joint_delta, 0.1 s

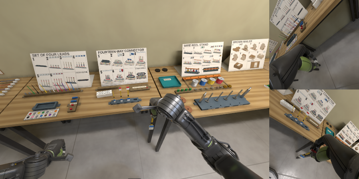R joints 34 20 -41 130 15 -113 46, 415 -93 971, -1 -2 -100, 100 5 -1, 3, tips 14 36 124, 23 55 125, 6 54 126, -10 43 56, -22 42 51. L joints 24 83 -82 124 -7 -55 99, 303 394 777, 1 14 -99, -98 -22 -4, 0, tips 15 -36 125, 16 -58 126, 7 -45 64, -10 -42 58, -22 -41 52. Torso joints 460. Base. Head 0 43. Camera 105 2 1434, 73 0 -68, 0 -100 0

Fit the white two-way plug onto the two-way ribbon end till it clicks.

R547441475438504510483497t501514495i499494498m500492496r500500500l500500500 L528573527560552553404501t501492497i501510496m500500500r500500500l501501501 B500500500 E501500
